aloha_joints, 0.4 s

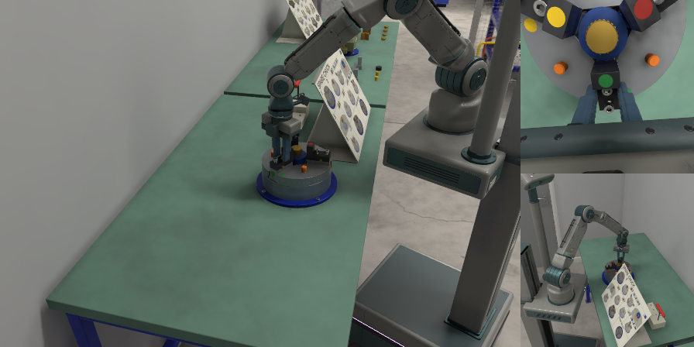R joints -72 42 -23 95 20 48 136, 372 451 974, 0 0 -100, -99 11 0, 26. Torso joints 596. Base. Camera -357 1366 1679, 56 -62 -55, -76 -65 -4
[-1.251, 0.727, -0.404, 1.653, 0.353, 0.835, 2.378, 0.23, 0.596, 0.000, 0.000, 0.000]

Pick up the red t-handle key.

[-1.257, 0.703, -0.412, 1.648, 0.342, 0.862, 2.385, 0.23, 0.596, 0.000, 0.000, 0.000]
